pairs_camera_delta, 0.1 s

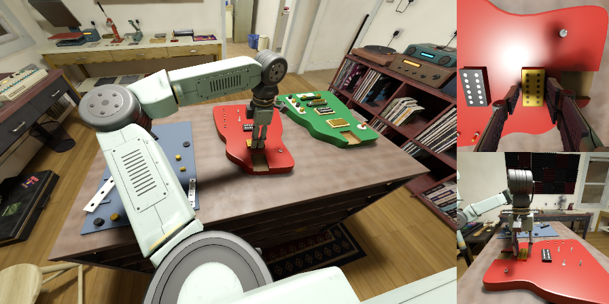R 103 -50 570, 0 67 74, 8 74 -67, 44. Base. Head -14 48. Camera 466, 0 -67 -74

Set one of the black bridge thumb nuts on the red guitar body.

position x=-11 y=-5 z=-9 rotation rx=+0.0 ry=-1.3 rz=-1.5 | head pan=+0.1 tilt=+0.0
